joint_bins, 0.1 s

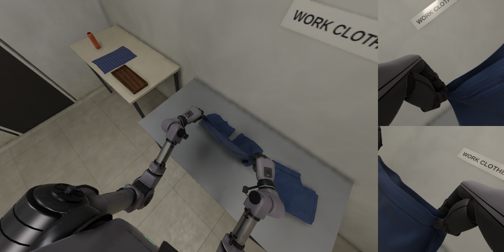R joints -8 -5 120 29 -42 -33, 514 -172 285, 58 22 -78, 73 28 62, 0, tips 14 39 125, 21 51 126, 5 50 126, -11 47 122, -28 48 110. L joints 4 -3 107 31 -42 -33, 588 169 285, 58 -23 -78, -73 29 -62, 0, tips 14 -42 123, 21 -51 126, 5 -43 123, -11 -47 122, -28 -48 109. Torso joints 642. Base. Head 31 63. Camera 214 33 935, 39 23 -89, 52 -85 0

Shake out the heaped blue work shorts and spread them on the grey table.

125 129 129 130 126 126 0 128 128 128 128 128 128 128 128 128 128 128 128 128 128 128 125 128 130 126 126 128 0 128 128 128 128 128 128 128 128 128 128 128 128 128 128 128 128 128 128 128 128 128
